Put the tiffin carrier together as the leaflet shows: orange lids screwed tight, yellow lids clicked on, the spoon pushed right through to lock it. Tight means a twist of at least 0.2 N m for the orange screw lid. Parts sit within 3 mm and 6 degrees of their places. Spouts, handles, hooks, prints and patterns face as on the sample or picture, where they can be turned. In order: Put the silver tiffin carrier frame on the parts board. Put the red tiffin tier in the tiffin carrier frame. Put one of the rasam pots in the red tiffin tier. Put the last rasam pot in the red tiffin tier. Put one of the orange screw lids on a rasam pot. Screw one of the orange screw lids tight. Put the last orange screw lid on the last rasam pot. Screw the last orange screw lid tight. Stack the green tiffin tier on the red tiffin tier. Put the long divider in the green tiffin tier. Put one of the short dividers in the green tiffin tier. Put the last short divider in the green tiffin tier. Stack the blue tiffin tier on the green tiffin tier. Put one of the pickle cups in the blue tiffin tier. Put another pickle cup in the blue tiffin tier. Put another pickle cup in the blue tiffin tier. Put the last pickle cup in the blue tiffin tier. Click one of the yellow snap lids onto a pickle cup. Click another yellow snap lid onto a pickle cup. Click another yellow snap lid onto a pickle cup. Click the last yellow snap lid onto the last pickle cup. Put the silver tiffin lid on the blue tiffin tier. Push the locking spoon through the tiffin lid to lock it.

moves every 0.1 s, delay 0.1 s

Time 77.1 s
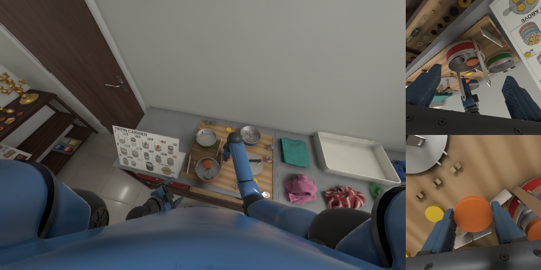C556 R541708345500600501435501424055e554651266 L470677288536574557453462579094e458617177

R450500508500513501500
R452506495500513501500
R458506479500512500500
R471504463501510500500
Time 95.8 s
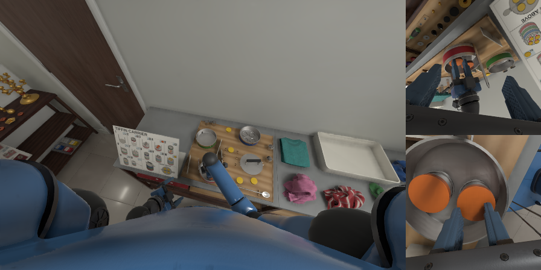C556 R511716318501600500526500403034e553653251 L470677288536574557453462579094e458617178

R504524494498533499500
R504524493498539500500
R503524492497541500500
R500500501500498500500 L500500501
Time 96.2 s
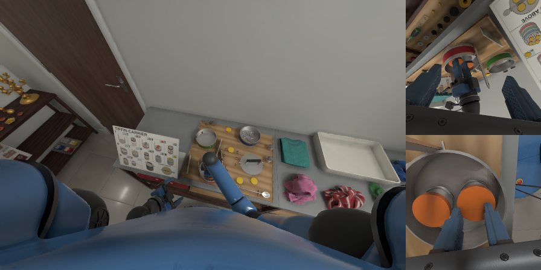C556 R511716318501600501479501402034e553653250 L470677288536574557453462579094e458617177

L499500501
hold
hold
hold
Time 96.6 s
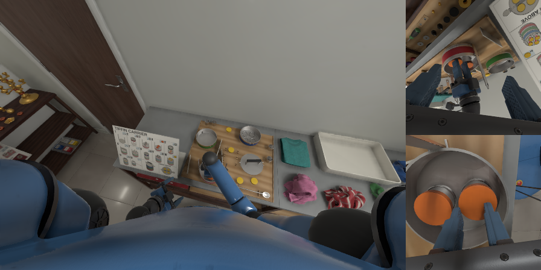C556 R512715318502600501488501401034e553653250 L470677288536574557453462579094e458617177

hold
R500504497499501501500
R499505495
R499502495499500501500
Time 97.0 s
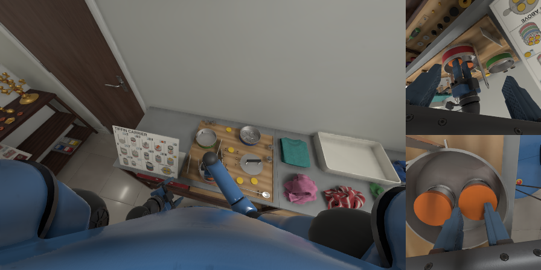C556 R511715318501600501488501401034e553653250 L470677288536574557453462579094e458617177

R499499497
R500498499
hold
hold
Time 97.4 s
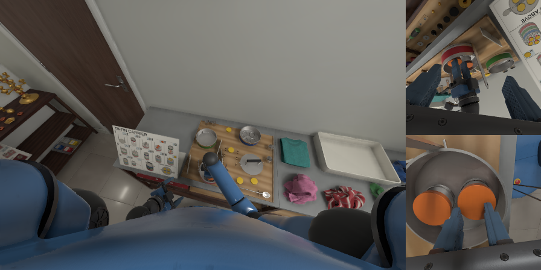C556 R511715317500600500488500401034e553653249 L470677288536574557453462579094e458617177

hold
R506499496
R512499492
R509500493
hold
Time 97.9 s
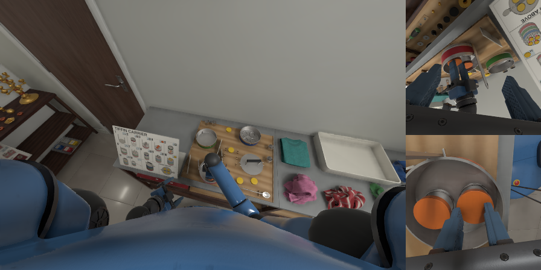C556 R514714315500600500488500401034e555654247 L470677288536574557453462579094e458617177

hold
hold
hold
hold
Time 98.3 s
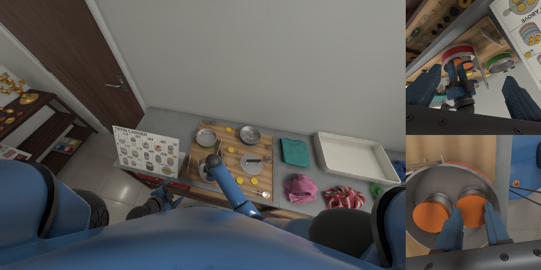C556 R514714315500600500488500401034e555654246 L470677288536574557453462579094e458617177

R501506499
R502513497499500500500
R503515496498500499500
R503520495498503499500
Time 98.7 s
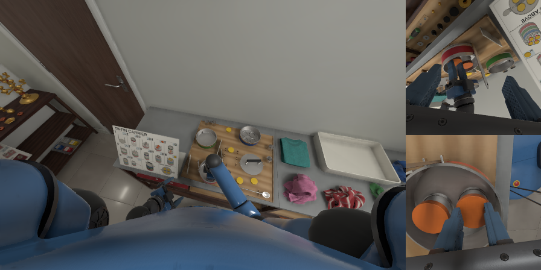C556 R514715315500600500488500401034e555654247 L470677288536574557453462579094e458617177

R503520495498517499500
R504520495498533499500
R504520495497540499500
R504520495497541499500
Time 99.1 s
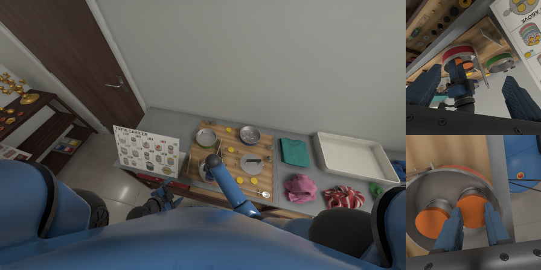C556 R515716316500600501471501404034e555654248 L470677289536574557453462579094e458618178

R503520495498542498500
R504520495498542498500
R504520495498542499500
R504520495498542499500
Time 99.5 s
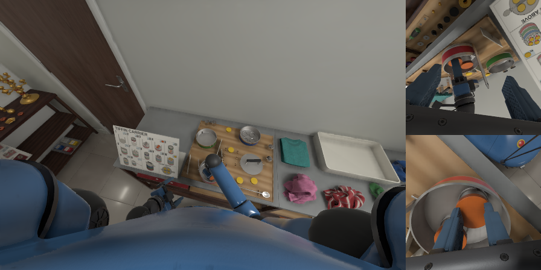C556 R515715316500600500417501445034e555654248 L470677289536574557453462579094e458617178

R504520495498542499500
R504520495498539499500
R504520495497524499500
R504520495497509499500
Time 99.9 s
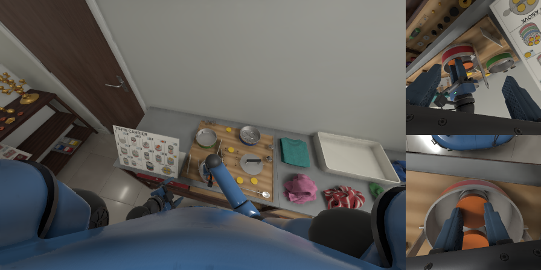C556 R515715316500600501400500502034e556654247 L470677289536574557453462579094e459617178

hold
hold
R503513497498502499500
R502505499499501500500
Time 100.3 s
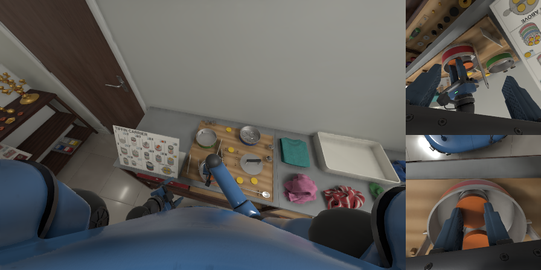C556 R515715316500600500400500509034e555654248 L470677289536574557453462579094e459617178

R501501500
R501498500500501500500
R501497500
hold
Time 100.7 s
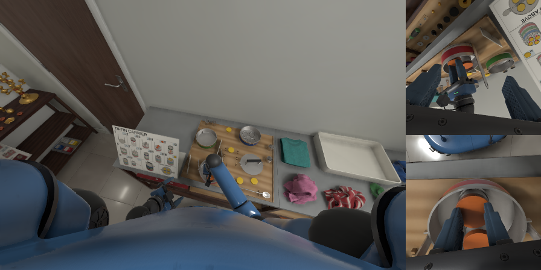C556 R515715315500600500400500510034e556654246 L470677288536574557453462579094e458617176

hold
hold
hold
hold
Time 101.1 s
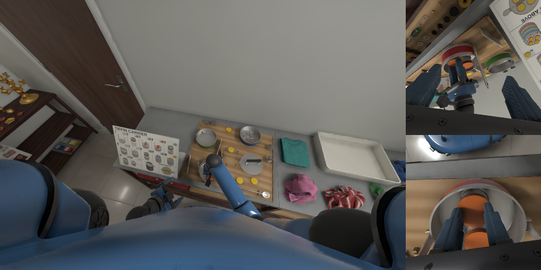C556 R515714315500600500401500510034e556654246 L470677288536574557453462579094e458617177

R500501501
hold
hold
hold
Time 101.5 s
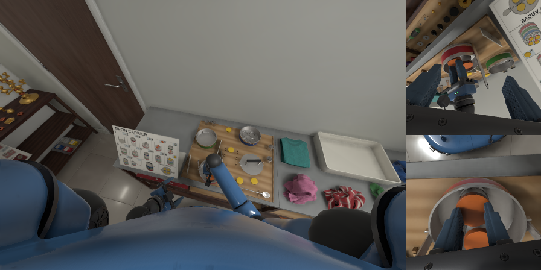C556 R515714315500600500401500510034e555654246 L470677288536574557453462579094e458617177

R500500500500502500530
R500500500500505500500
hold
hold
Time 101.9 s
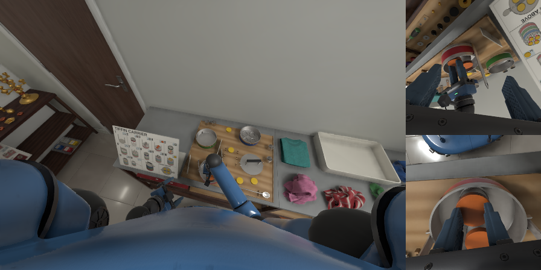C556 R515714315500600500401500514034e555654246 L470677288536574557453462579094e458617177

R500503500
R500507500
R500508500
R500509499500500499460
